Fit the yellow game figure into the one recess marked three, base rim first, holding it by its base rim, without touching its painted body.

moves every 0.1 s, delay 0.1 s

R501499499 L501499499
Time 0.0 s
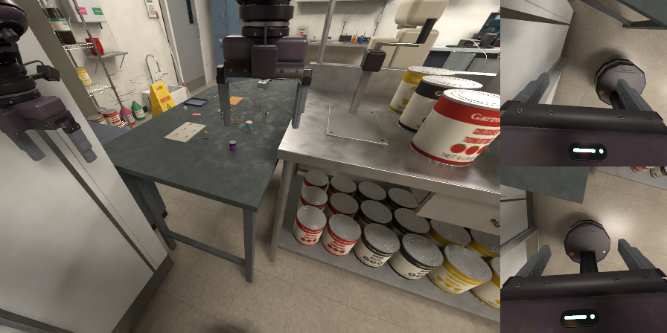C539 R504540327500600500600500494110e546485248 L398563332500600500600500495110e404497256

B503500498
B510500493
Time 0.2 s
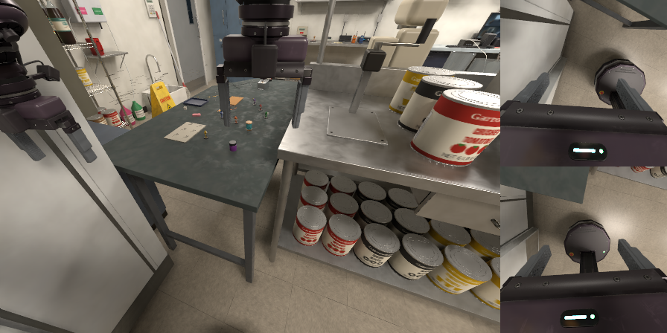C539 R504540327500600500600500494110e546485249 L398563332500600500600500495110e404497257

B520499487
B530499481
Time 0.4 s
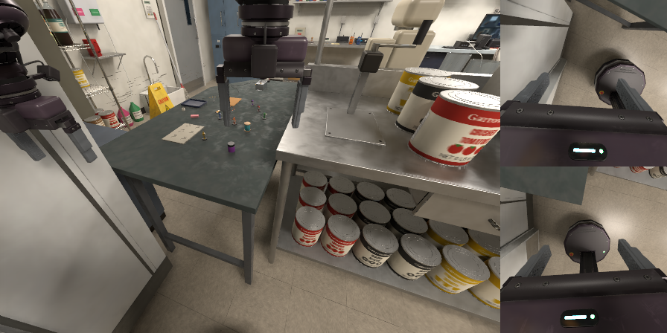C539 R504540328500600500600500495110e546485249 L398563332500600501600500495110e404497256

B538499476
B544498471
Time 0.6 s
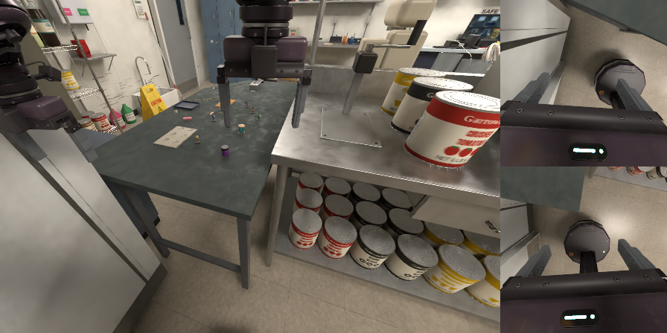C539 R504540328500600500600500494110e546485249 L398563333500600500600500495110e404497257

B547497468
R502499497 B549497467
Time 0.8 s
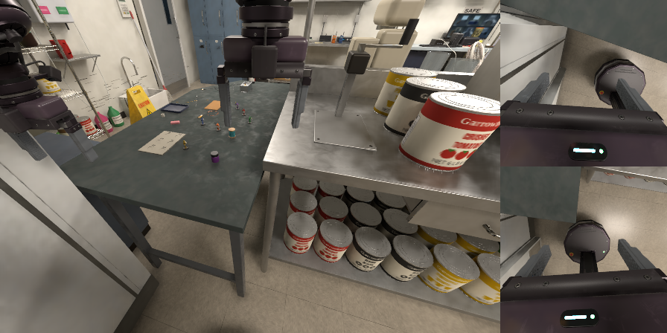C539 R504540328500600500600500495110e546485247 L398563332500600500600500495110e404497253

B549498468
B548498469
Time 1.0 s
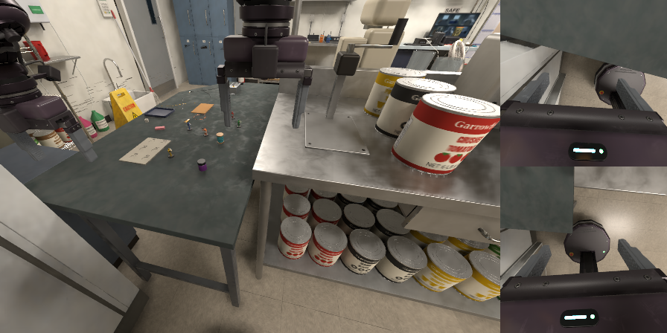C539 R504540327500600500600500494110e546485246 L398563332500600500600500495110e403497252

B543498471
B537498475
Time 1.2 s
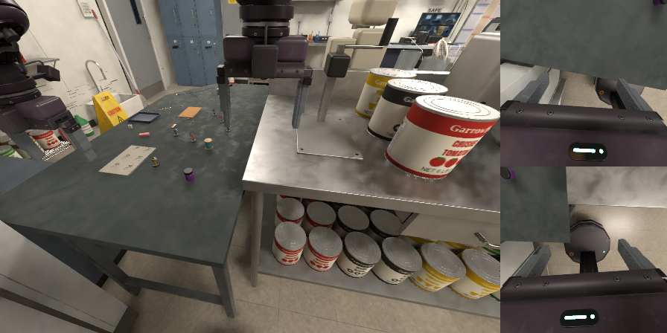C539 R504540327500600500600500495110e546485246 L398563332500600500600500495110e403497252

B530499480
B521499486
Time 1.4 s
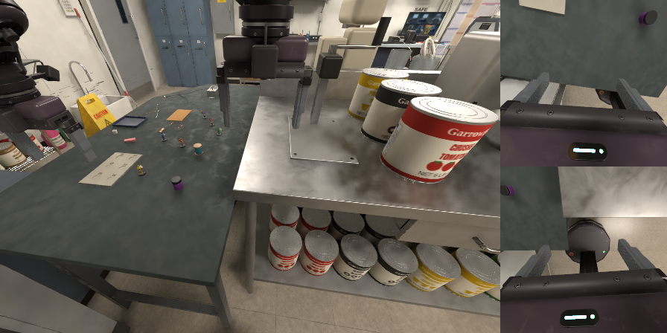C539 R504540327500600500600500495110e546485246 L398563331500600500600500495110e403497253

B511500493
hold
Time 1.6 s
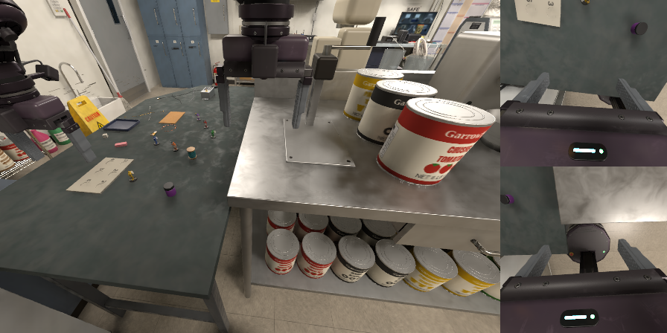C539 R504540326500600500600500495110e546485246 L397563331500600500600500495110e403497254

hold
hold
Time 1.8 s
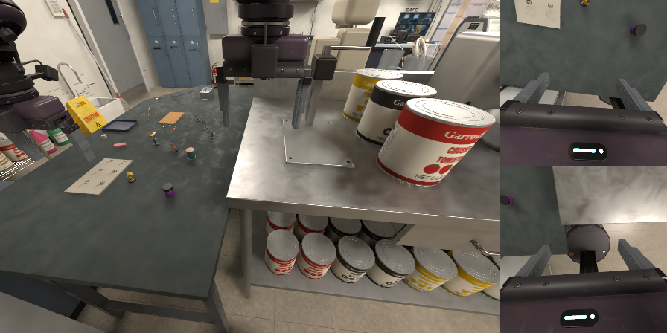C539 R504540326500600500600500495110e546485247 L397563331500600500600500495110e404497255

hold
hold
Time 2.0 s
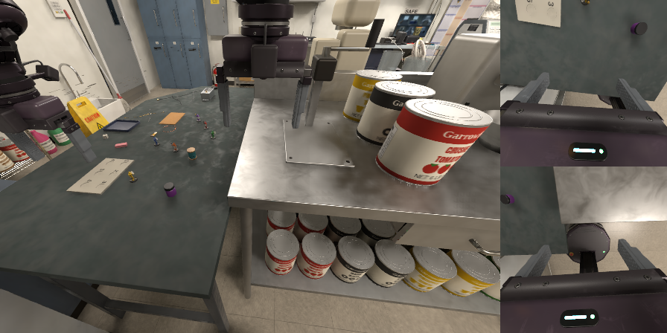C539 R504540327500600500600500494110e546485248 L398563332500600500600500495110e404497257

hold
hold
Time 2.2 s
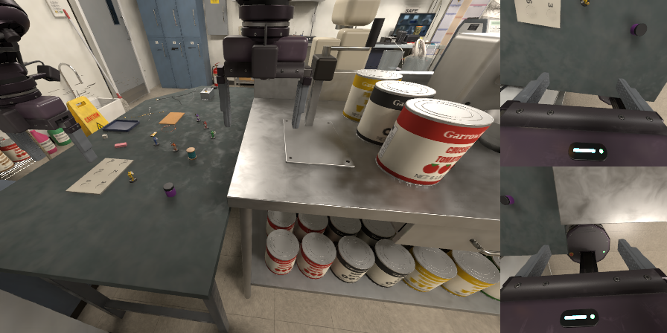C539 R504540327500600500600500494110e546485248 L398563332500600500600500495110e404497256

hold
hold
